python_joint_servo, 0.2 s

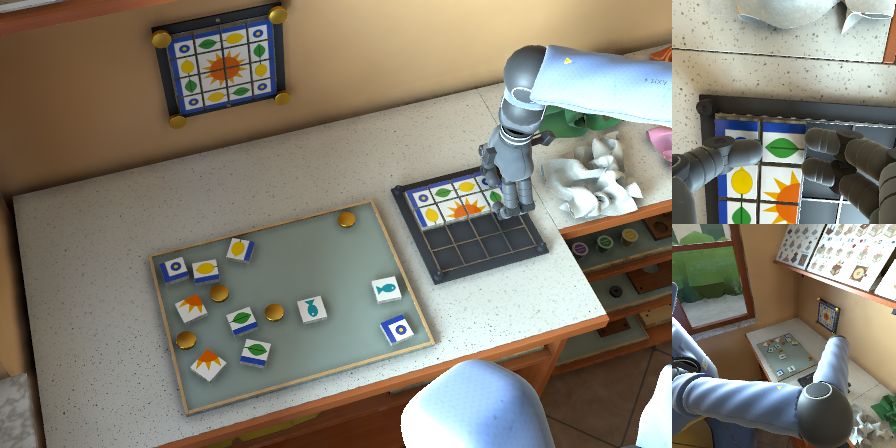R joints 121 49 -131 103 -69 14 -40, 764 -403 25, 3 -1 -100, -100 0 -3, 37, tips 0 -31 159, 15 28 161, -15 28 161. Torso joints 552. Base. Camera -117 233 1358, 55 -19 -81, -31 -95 1
arm.servo_j([2.111, 0.851, -2.281, 1.802, -1.202, 0.242, -0.696])
arm.gripper.move(0.037)
arm.move_thumb(0.000, -0.031, 0.159)
arm.move_index(0.015, 0.028, 0.161)
arm.move_middle(-0.015, 0.028, 0.161)
torso.move(0.552)
base.move(0.000, 0.000, 0.000)

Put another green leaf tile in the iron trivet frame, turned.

arm.servo_j([2.127, 0.838, -2.262, 1.835, -1.216, 0.253, -0.704])
arm.gripper.move(0.045)
arm.move_thumb(0.000, -0.035, 0.159)
arm.move_index(0.015, 0.034, 0.161)
arm.move_middle(-0.015, 0.034, 0.161)
